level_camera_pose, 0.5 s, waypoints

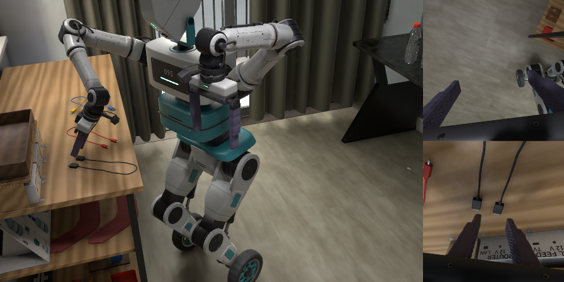R -545 914 1461, -48 87 8, -16 1 -99, 47. L -16 630 1057, 0 100 0, -71 0 71, 128. Base. Camera 991, -2 52 85, 100 4 0
R364728615452587508484501401047 L496658514500600500429500571128 B500500500

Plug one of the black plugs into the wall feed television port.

R361735613451586512477500403047 L496657514500600500429500571128
